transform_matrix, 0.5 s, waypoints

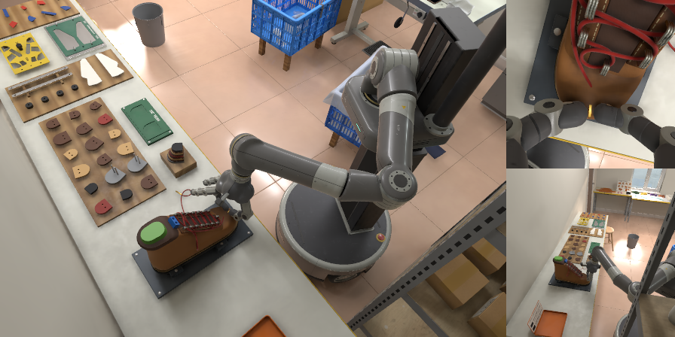R 611 222 75, 21 11 -97, 65 -76 6, 5, tips 0 -15 158, 30 124 157, 0 13 160, -30 124 158. Base. Camera 701 771 1128, -16 -55 -82, -98 21 5
matrix: 0.732 0.647 0.214 0.611 0.641 -0.760 0.106 0.222 0.231 0.059 -0.971 0.075; gripper: 0.005; thumb: 0.000 -0.015 0.158; index: 0.030 0.124 0.157; middle: 0.000 0.013 0.160; ring: -0.030 0.124 0.158
base: 0.000 0.000 0.000

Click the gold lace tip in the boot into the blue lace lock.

matrix: 0.732 0.647 0.214 0.626 0.641 -0.760 0.106 0.234 0.231 0.060 -0.971 0.078; index: 0.030 0.125 0.157; ring: -0.030 0.124 0.157
